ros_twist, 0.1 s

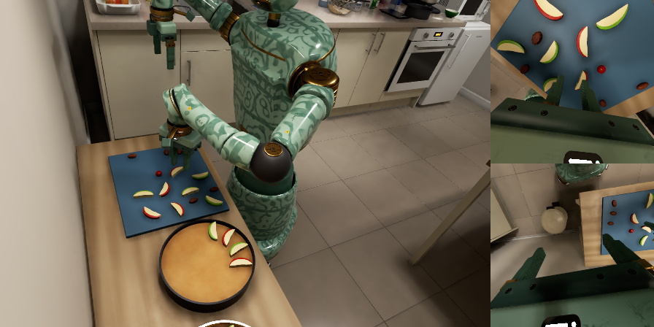R 407 -164 271, 0 0 -100, 0 100 0, 110. L 469 137 78, 0 1 -100, 54 -84 -1, 32. Base. Camera 730 792 704, -46 -60 -65, -85 50 14

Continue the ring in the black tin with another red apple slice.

right_twist: {linear: {x: 0.000, y: 0.000, z: 0.000}, angular: {x: 0.00, y: 0.00, z: 0.00}}
right_gripper: {position: 0.110}
left_twist: {linear: {x: -0.007, y: -0.090, z: -0.083}, angular: {x: 0.02, y: 0.02, z: -0.37}}
left_gripper: {position: 0.032}
cmd_vel: {linear: {x: 0.000, y: 0.000}, angular: {z: 0.00}}
